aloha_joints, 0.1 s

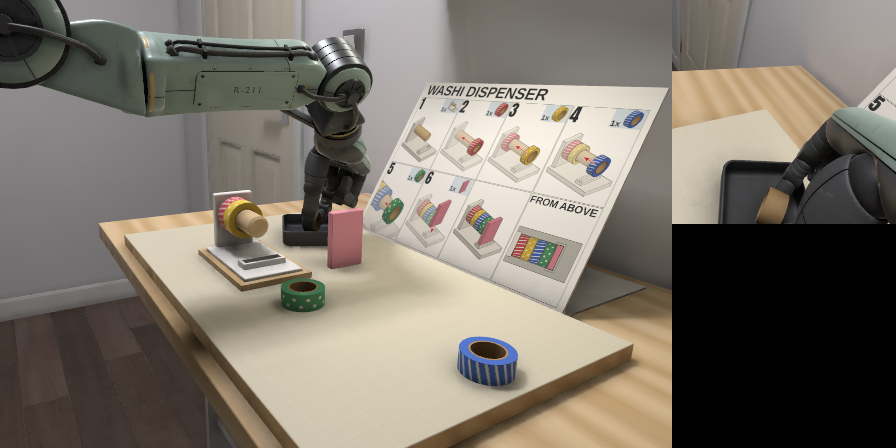R joints 8 16 75 34 -71 -39, 634 57 53, -13 22 -97, 87 50 0, 16, tips 20 31 149, 21 78 150, 8 54 76, -13 52 68. Torso joints 764. Camera 164 -592 263, 59 76 -27, 79 -61 3
[0.147, 0.284, 1.312, 0.600, -1.243, -0.675, 0.14, 0.020, 0.031, 0.149, 0.021, 0.078, 0.150, 0.008, 0.054, 0.076, -0.013, 0.052, 0.068, 0.764]

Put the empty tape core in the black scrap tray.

[0.146, 0.283, 1.297, 0.601, -1.228, -0.682, 0.00, 0.022, 0.041, 0.147, 0.022, 0.068, 0.148, 0.008, 0.053, 0.076, -0.013, 0.052, 0.068, 0.764]
